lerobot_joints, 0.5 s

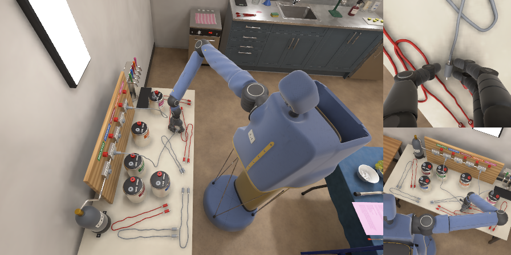R joints 78 83 -123 115 -49 -18 158, 420 -579 25, -1 1 -100, 74 -67 -1, 27, tips 0 -26 176, 15 24 178, -15 24 178. Torso joints 817. Base. Camera 657 349 1460, -21 -53 -82, -95 29 6
{"j1.pos": 78.1, "j2.pos": 82.6, "j3.pos": -122.7, "j4.pos": 114.5, "j5.pos": -48.9, "j6.pos": -18.1, "j7.pos": 157.6, "grip.pos": 18, "thumb_x.pos": 0.0, "thumb_y.pos": -25.8, "thumb_z.pos": 176.3, "index_x.pos": 15.2, "index_y.pos": 24.3, "index_z.pos": 178.1, "middle_x.pos": -15.2, "middle_y.pos": 24.0, "middle_z.pos": 177.8, "t1.pos": 816.5, "forward.pos": 0.0, "left.pos": 0.0, "turn_left.pos": 0.0}

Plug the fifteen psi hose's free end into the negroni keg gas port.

{"j1.pos": 77.9, "j2.pos": 82.4, "j3.pos": -122.4, "j4.pos": 114.2, "j5.pos": -48.9, "j6.pos": -17.9, "j7.pos": 160.5, "grip.pos": 18, "thumb_x.pos": 0.0, "thumb_y.pos": -26.7, "thumb_z.pos": 177.1, "index_x.pos": 15.2, "index_y.pos": 24.5, "index_z.pos": 178.1, "middle_x.pos": -15.2, "middle_y.pos": 25.0, "middle_z.pos": 178.8, "t1.pos": 816.5, "forward.pos": 0.0, "left.pos": 0.0, "turn_left.pos": 0.0}
